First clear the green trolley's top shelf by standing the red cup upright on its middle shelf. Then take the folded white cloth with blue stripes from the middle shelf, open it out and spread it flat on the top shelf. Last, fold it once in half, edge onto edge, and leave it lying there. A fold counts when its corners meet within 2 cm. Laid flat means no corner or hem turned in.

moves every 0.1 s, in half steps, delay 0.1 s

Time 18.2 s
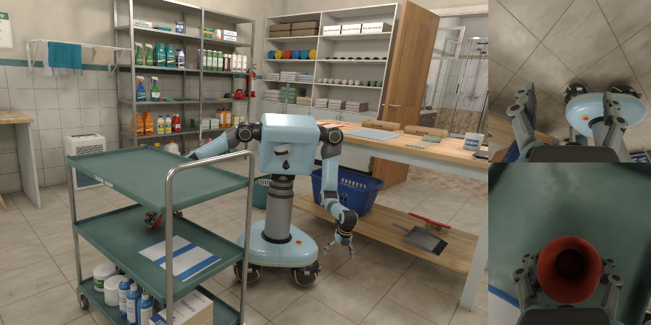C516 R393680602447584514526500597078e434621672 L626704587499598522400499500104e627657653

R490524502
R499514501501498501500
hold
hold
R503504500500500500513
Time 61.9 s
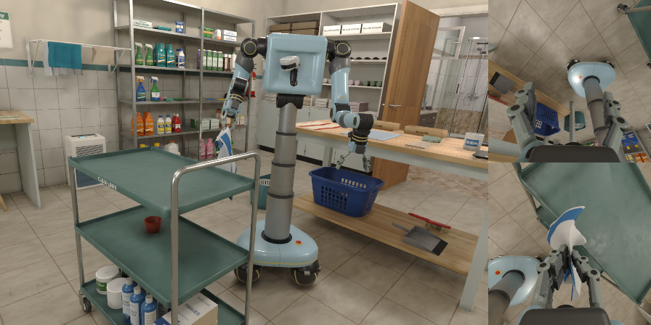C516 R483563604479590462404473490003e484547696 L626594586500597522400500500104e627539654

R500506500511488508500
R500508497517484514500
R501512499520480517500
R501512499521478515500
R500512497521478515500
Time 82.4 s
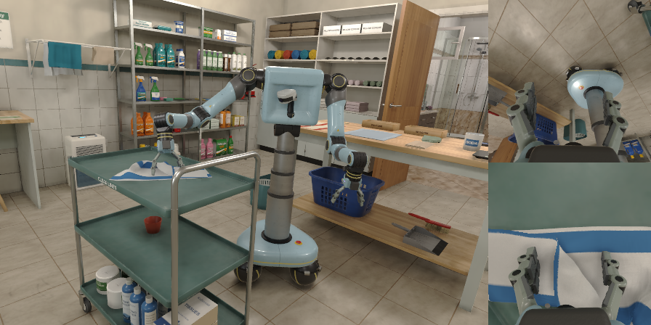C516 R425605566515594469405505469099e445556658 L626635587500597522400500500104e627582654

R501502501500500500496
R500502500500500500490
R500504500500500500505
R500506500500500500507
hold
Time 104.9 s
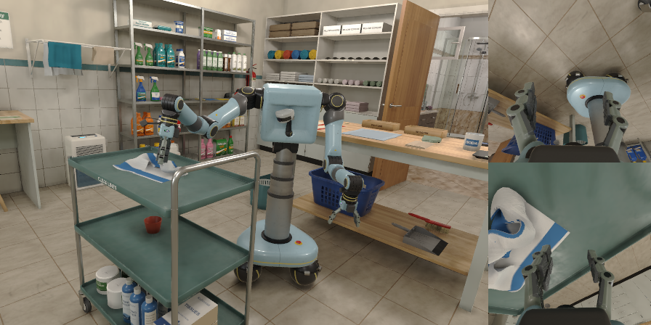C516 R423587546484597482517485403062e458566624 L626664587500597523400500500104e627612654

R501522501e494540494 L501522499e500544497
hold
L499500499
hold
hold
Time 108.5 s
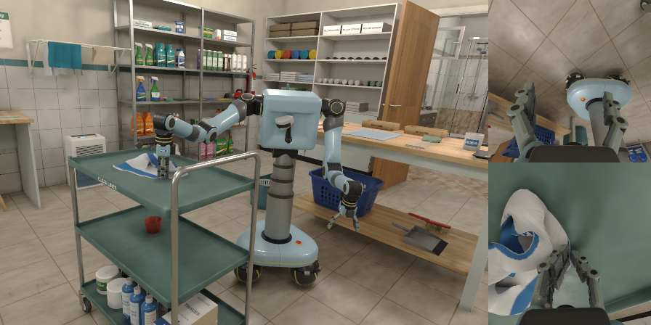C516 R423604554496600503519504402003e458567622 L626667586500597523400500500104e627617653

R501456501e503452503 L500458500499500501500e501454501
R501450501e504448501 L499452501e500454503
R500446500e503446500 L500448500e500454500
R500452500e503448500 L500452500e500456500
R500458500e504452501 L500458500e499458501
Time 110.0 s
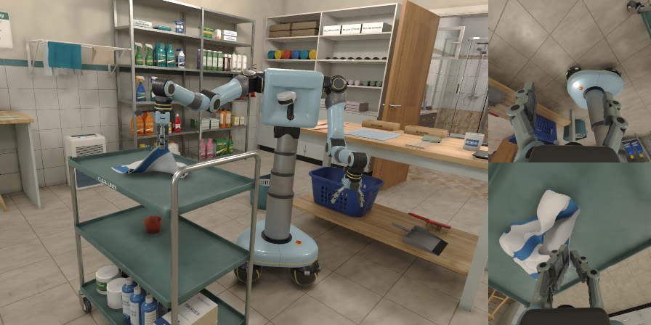C516 R423571554496600503519504402003e461527622 L626633586499598522400499500104e627581654

R500460503e501454501 L500460500e499458501
R499460501e501452501 L500460503e499456501
R500464500e503452500 L500464503e499456501
R500470500e503456500 L501472501e500456500
R500482500e501470501 L500482500e500470500
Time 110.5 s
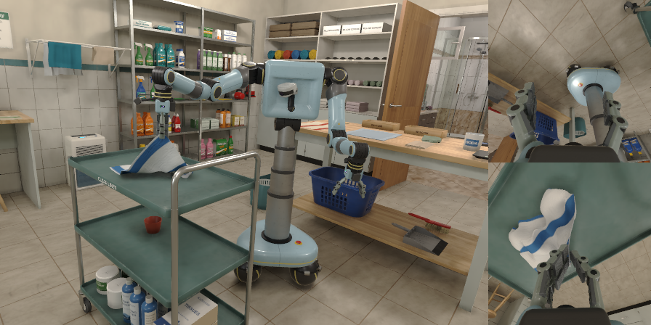C516 R423561554496600503519504402003e462514622 L626623586499598522400499500104e627570654

hold
hold
hold
hold
hold
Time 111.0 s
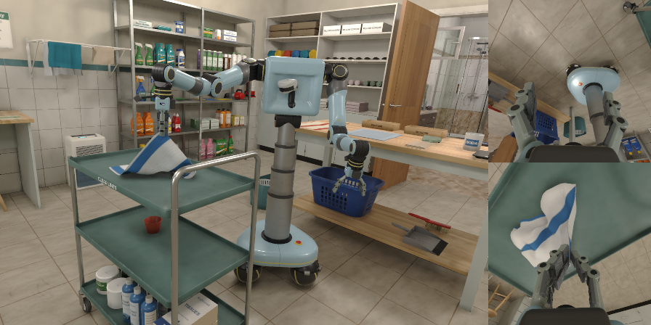C516 R423560554496600503519504402003e462513622 L626622586499597522400499500104e627568654

hold
hold
hold
hold
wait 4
R492480503494506503500
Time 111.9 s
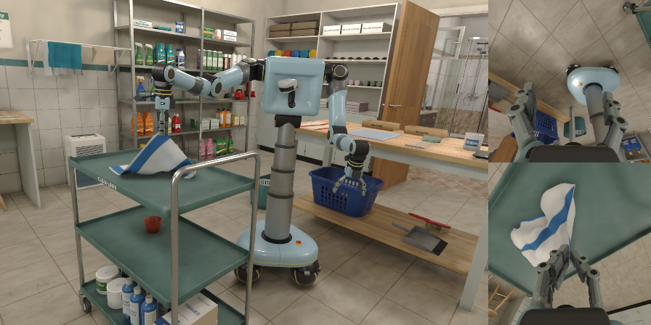C516 R422559554496600503519504402003e462513622 L626622586499598522400499500104e627568654

R482460507487514504500
R475444512482518507500
R470434513479520507500
R466430512478522509500
R466428512478522509500
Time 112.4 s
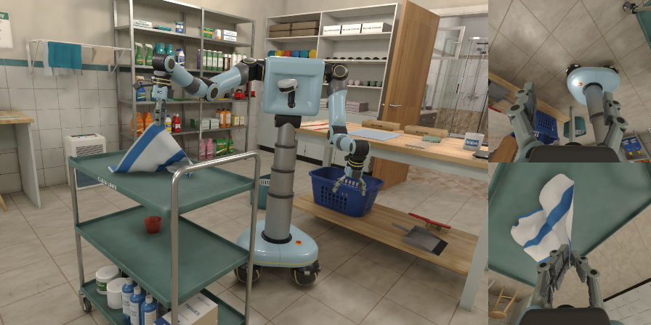C516 R416546556489599489505490401003e454519630 L626622586499598522400499500104e627568654

R466428512478522509500
R465430513477522509500
R463430512477522509500
R462432513477524509500
R463438515480528509500
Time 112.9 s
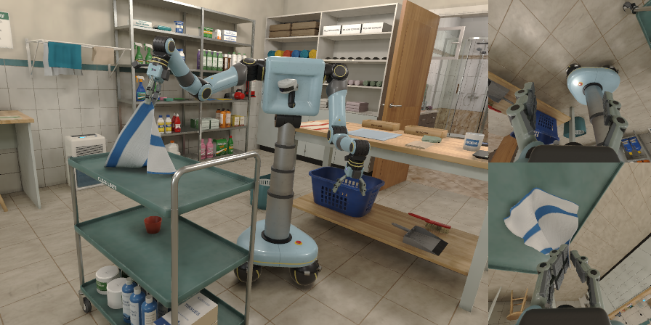C516 R407527559476593472486468406003e446518636 L626622586499598522400499500104e627568654

R465444513482530507500
R465448513483530506500
R463450515485532507500
R463450515485534507500
R463452515485532507500 L501500501
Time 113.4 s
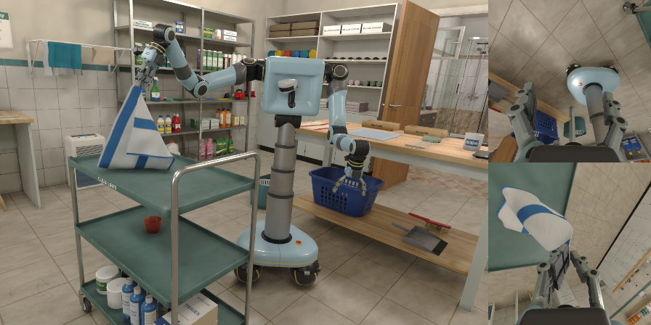C516 R397512563461586467463452421003e443514638 L626622586499598522400499500104e627568654

R462452516483532506500
R461452518483532506500
R459456516486532506500
R459458516486532506500
R459460516486534509500
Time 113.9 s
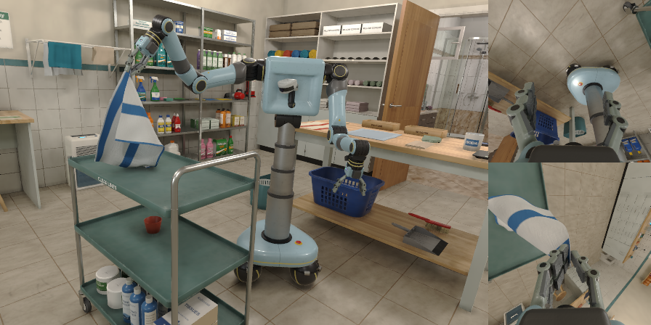C516 R386500567447579469445440443003e443509637 L626622586499598522400499500104e627568654

R456464519486534509500
R456468519489534509500
R458470520492534509500
R459472519493534510500
R456474519493536510500
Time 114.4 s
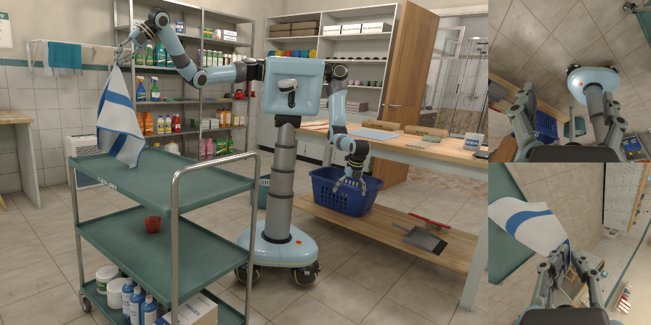C516 R374491572433571480435430469003e445503633 L626622586499598522400499500104e627568654

R454476519493536510500
R455478520493534510500
R455478520493534510500
R455478520493534510500
R465480516494530509500
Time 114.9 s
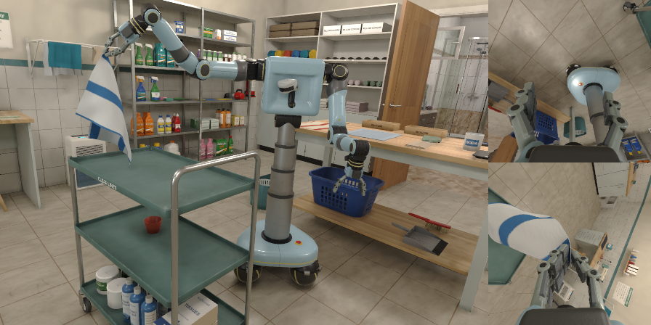C516 R361485578424564500436424496003e448490629 L626622586499598522400499500104e627568654

R475484512496522507500
R487490507496512504500
hold
R500500500
hold
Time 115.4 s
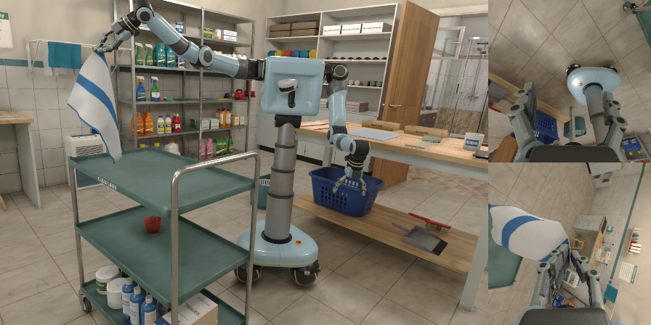C516 R356483580422562508439421507003e449482629 L626622586499598522400499500104e627568654

hold
hold
hold
hold
hold
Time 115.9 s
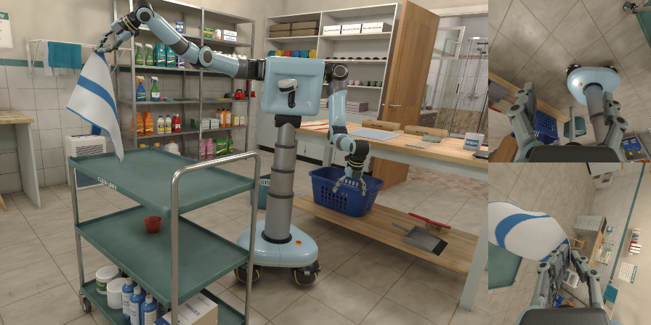C516 R356483580422562508439421507003e449482629 L626622586499598522400499500104e627568654

hold
hold
hold
hold
hold
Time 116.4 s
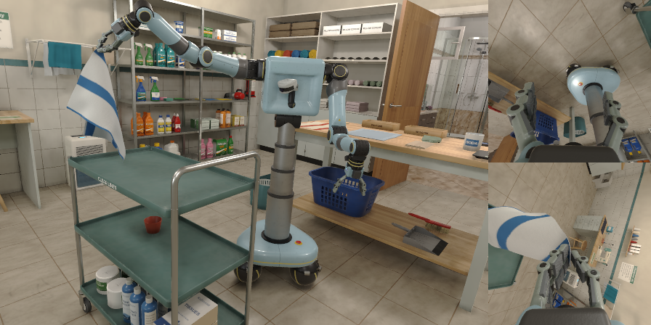C516 R356483580422562508439421507003e449482629 L626622586499598522400499500104e627568654

hold
hold
hold
hold
hold
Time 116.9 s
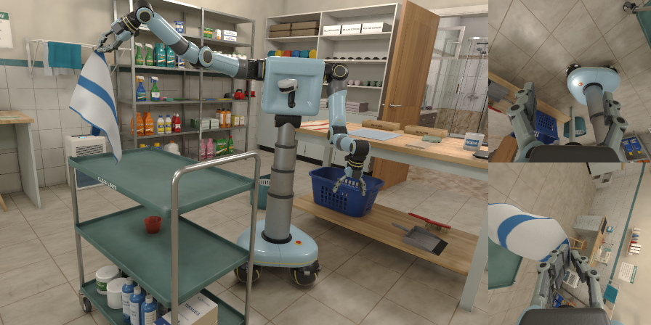C516 R356483580422562508439421507003e449482629 L626622586499598522400499500104e627568654

hold
hold
hold
hold
hold
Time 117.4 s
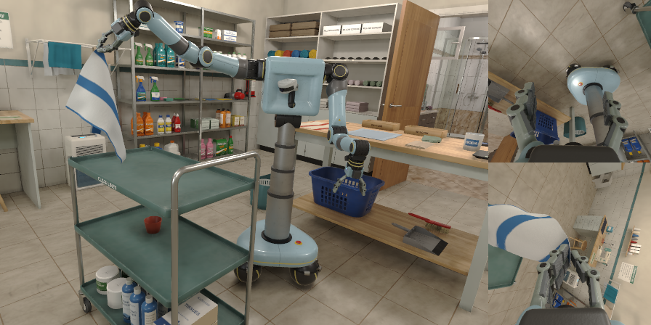C516 R356483580422562508439421507003e449482629 L626622586499598522400499500104e627568654

hold
hold
hold
hold
hold
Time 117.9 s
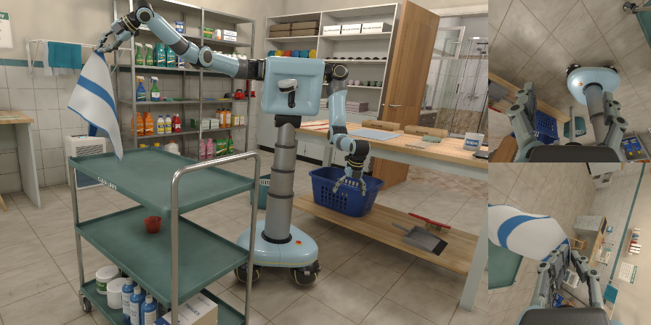C516 R356483580422562508439421507003e449482629 L626622586499598522400499500104e627568654

hold
hold
hold
hold
hold
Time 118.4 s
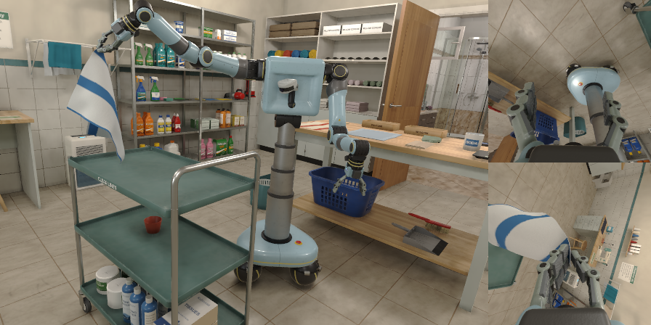C516 R356483580422562508439421507003e449482629 L626622586499598522400499500104e627568654

hold
hold
hold
hold
hold
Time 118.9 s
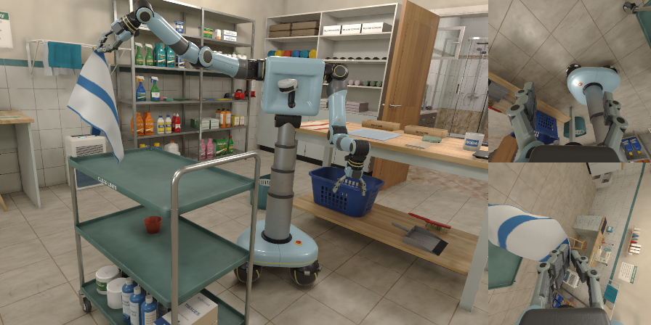C516 R356483580422562508439421507003e449482629 L626622586499598522400499500104e627568654

hold
hold
hold
hold
hold
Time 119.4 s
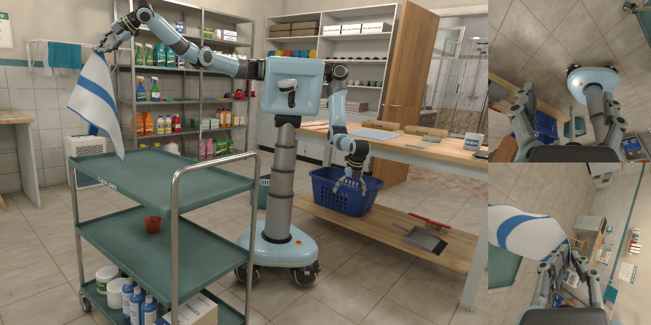C516 R356483580422562508439421507003e449482629 L626622586499598522400499500104e627568654

hold
hold
hold
hold
hold
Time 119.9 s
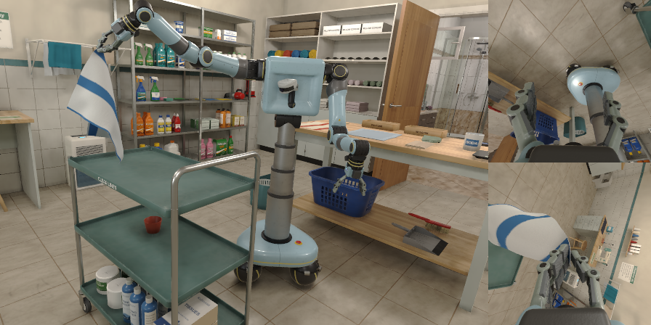C516 R356483580422562508439421507003e449482629 L626622586499598522400499500104e627568654

hold
hold
hold
hold
hold
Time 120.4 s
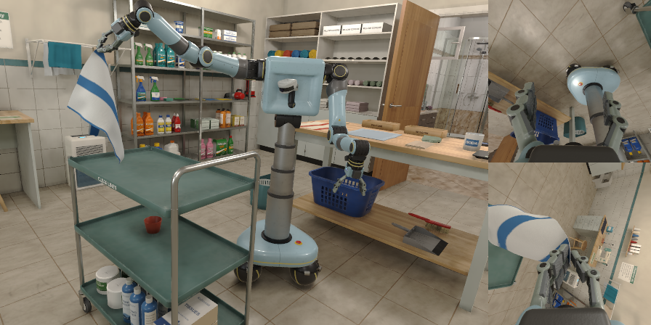C516 R356483580422562508439421507003e449482629 L626622586499598522400499500104e627568654

hold
hold
hold
hold
hold
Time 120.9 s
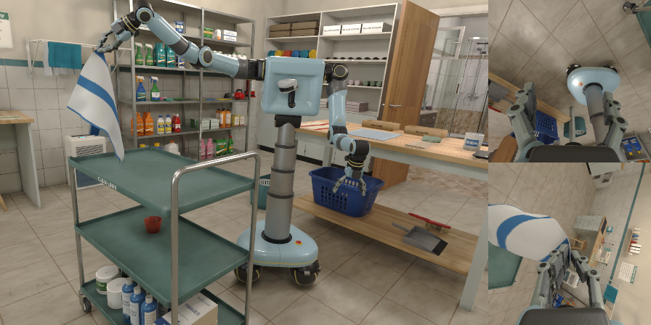C516 R356483580422562508439421507003e449482629 L626622586499598522400499500104e627568654

hold
hold
hold
hold
hold
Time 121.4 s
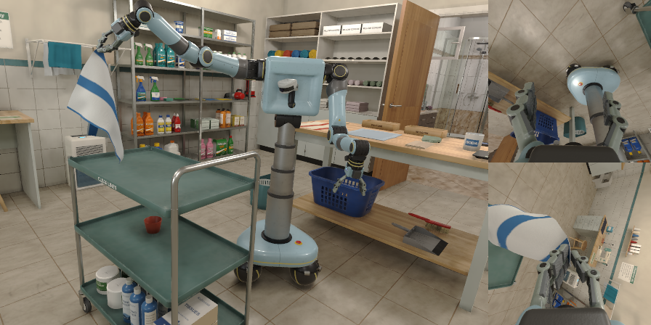C516 R356483580422562508439421507003e449482629 L626622586499598522400499500104e627568654

R503498500500498500500
R521498501500490500500
R542500502497482500500
R562502502494472500500
R576500502493466499500
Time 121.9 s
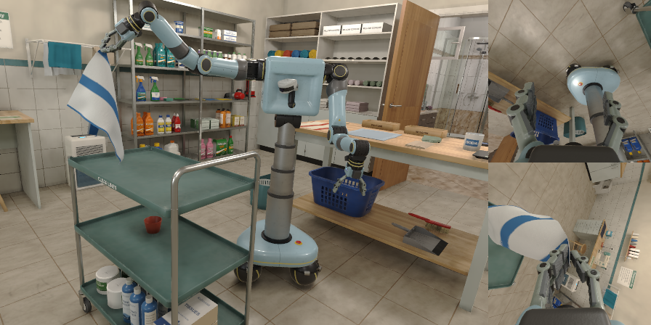C516 R363483580421561500439421503003e446498632 L626622586499598522400499500104e627568654

R583500500493464499500
R586500500493462499500
R586500500493462499500
R585500502493462499500
R585500502494462497500
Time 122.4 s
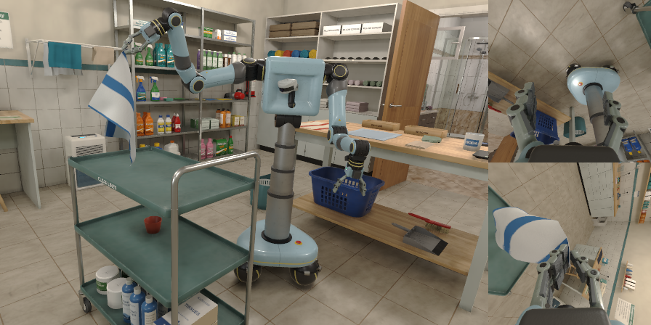C516 R385483579426560469441420487003e436512647 L626622586499597522400499500104e627568654

R586500500494462497500
R586500500494462497500
R589502500494462497500
R592502500496460496500
R596502501497460494500
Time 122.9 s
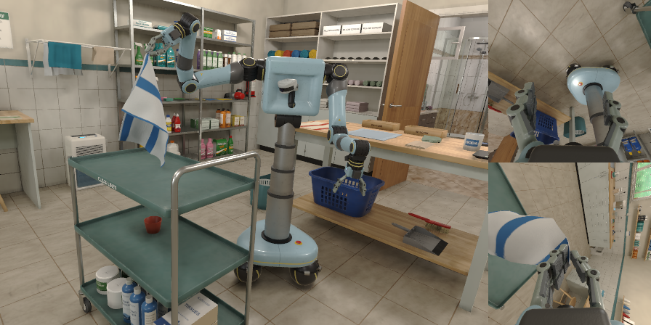C516 R409483579442557442448419473003e427510664 L626622586499597522400499500104e627568654

R599502501498460493500
R599502501500460492500
R600502500501460493500
R602502501500462494500
R602502501498462493500
